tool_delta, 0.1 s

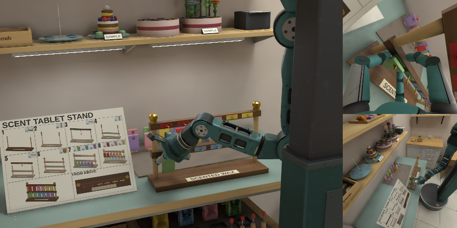R -27 546 1396, -27 49 83, 73 -45 51, 44, tips 0 -33 152, 20 12 150, -29 17 152. Base. Camera 667, -1 28 96, 100 3 0

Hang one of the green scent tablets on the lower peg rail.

R502501504500501500499t500499500i500500500m499500500 B500500500
